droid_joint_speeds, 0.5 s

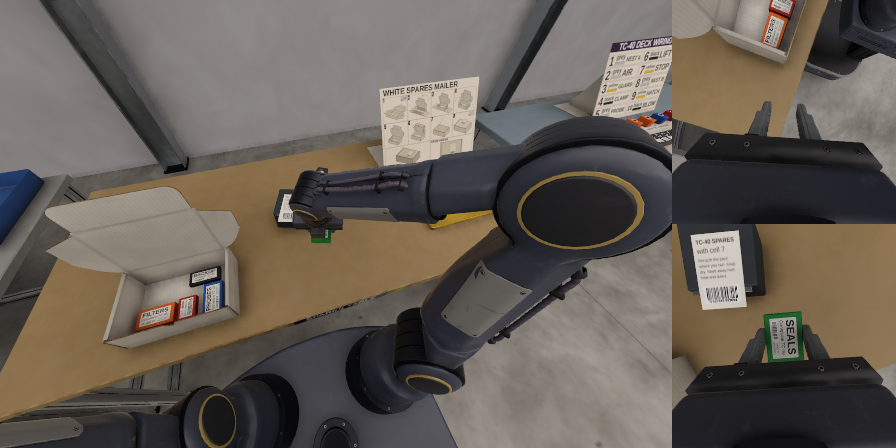R joints -55 15 -22 117 -37 51 73, 401 -98 113, 36 -13 -93, -33 -95 0, 51. L joints 12 4 -48 79 7 95 -137, 254 516 196, 8 -33 -94, -97 -24 0, 36. Torso joints 372. Base. Head -18 52. Camera 43 -22 598, 58 -19 -79, -31 -95 0

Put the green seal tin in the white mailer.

[-0.32, 0.54, 0.24, -0.51, 0.24, 0.19, 0.22, 0.56, 0.00, 0.00, 0.00, 0.00, 0.00, 0.00, 0.00, 0.67, 0.000, 0.000, 0.000, 0.000, 0.00, 0.00]
